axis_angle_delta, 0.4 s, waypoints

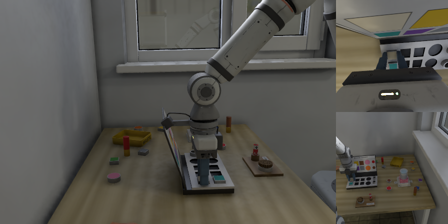R 489 57 35, -1 0 -100, 13 -99 0, 27. Base. Camera 507 719 377, 10 -96 -25, -100 -10 -2

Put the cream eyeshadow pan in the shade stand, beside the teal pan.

position: 0.0 0.0 0.0; rotation: 0.02 -0.03 -1.00 0.5; gripper: 4.2
base: 0.0 0.0 0.0
